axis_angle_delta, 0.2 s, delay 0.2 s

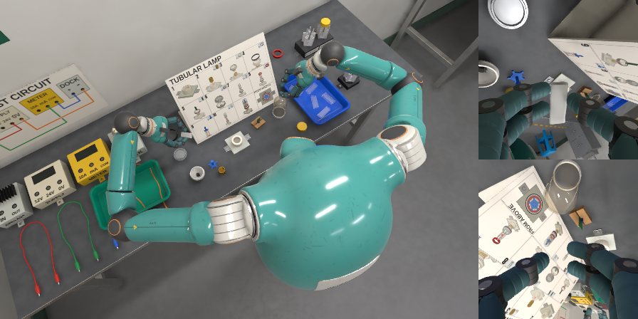R 437 -116 199, 28 47 -84, -96 21 -21, 18, tips 0 -18 146, 12 17 147, -12 17 146. L 417 296 166, 6 -57 -82, 77 -49 40, 17, tips 0 18 145, 12 -16 147, -12 -16 147. Base. Camera -126 239 1074, 38 -10 -92, -36 -93 -5

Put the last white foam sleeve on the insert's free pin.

right position: -1.3 7.4 0.4; rotation: -0.12 -0.59 0.80 27.3; gripper: 1.8; thumb: 0.0 0.0 0.0; index: 0.0 0.0 0.0; middle: 0.0 0.0 0.0
left position: 1.3 -8.8 0.3; rotation: -0.64 0.44 0.63 12.0; gripper: 1.4; thumb: 0.0 -0.1 0.0; index: 0.0 0.1 0.0; middle: 0.0 0.1 0.0
